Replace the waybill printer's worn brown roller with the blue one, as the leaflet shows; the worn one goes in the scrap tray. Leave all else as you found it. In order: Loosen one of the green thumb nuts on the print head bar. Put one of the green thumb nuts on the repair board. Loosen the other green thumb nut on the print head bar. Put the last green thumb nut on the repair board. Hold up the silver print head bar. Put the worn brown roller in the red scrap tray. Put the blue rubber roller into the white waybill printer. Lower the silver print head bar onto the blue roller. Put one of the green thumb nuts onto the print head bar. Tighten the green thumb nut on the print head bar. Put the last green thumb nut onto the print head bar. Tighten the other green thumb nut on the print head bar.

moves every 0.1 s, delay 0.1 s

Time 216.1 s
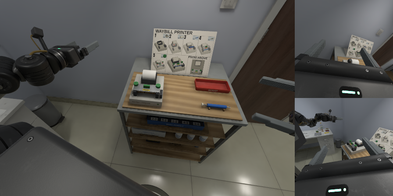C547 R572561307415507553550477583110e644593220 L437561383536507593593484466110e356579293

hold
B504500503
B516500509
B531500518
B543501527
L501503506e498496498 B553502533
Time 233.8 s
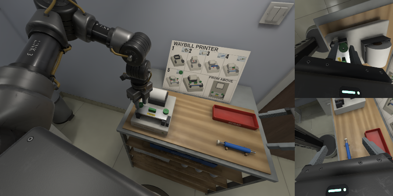C547 R601602304433571524534500594110e653542223 L493623349500600500586500552034e438529358

L500500499500556500500e502495499
L500500500500556500500
L500499500500557500500
L500499500500557500500
L500500500501557500500e503494498
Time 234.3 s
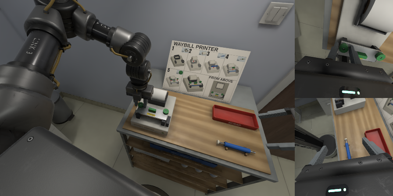C547 R601602304433571524534500594110e653542223 L493624349500600500588500452034e439527357

L500500500500557500500
L500500499500557500500
L499500500500556500500e501495499
L499500500500556500500
L500499500500556500500
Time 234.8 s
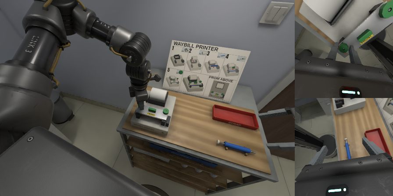C547 R601602304433571524534500594110e653542223 L492624349500600500502500400034e440524357

L500500500500557500500
L500500500500556500500e503495498
L500500500500556501500
L500500500500544500500
L500500500500522500500
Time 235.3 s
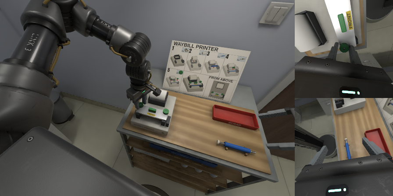C547 R601602304433571524534500594110e653542223 L493623349500600501421500439034e441522356

hold
hold
L500499500500500500480
hold
hold
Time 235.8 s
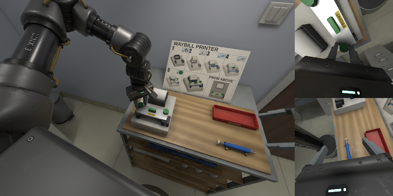C547 R601602304433571524534500594110e653542223 L493623349500600501410500456034e441522356

hold
hold
hold
L500500500500487500500
L500500500500465500500
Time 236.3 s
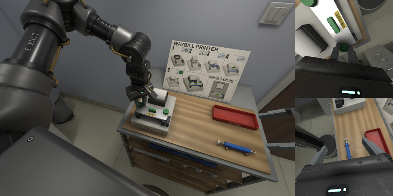C547 R601602304433571524534500594110e653542223 L492623349500600500414500450025e441522356

L500500500500450500500e498503501
L500500500500444499500
L500500500500444499500e499502500
L500500500500443500500
L501500500500443500500
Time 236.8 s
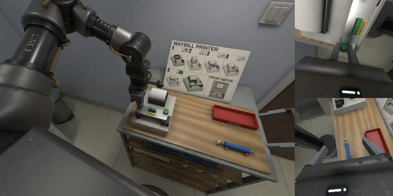C547 R601602304433571524534500594110e653542223 L492623349500600500484500401025e440524356

L501500500501444500500
L501500501501443500500e499502501
L500500501501444500500
L500500501501443500500
L500500501501443500500
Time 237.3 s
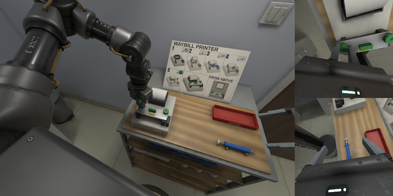C547 R601602304433571524534500594110e653542223 L492623349500600500578500437025e439526357

L500500501501444500500e499503501
L500500501501443500500
L500500501501444500500e501501500
L500500501501443500500
L500500501501444500500
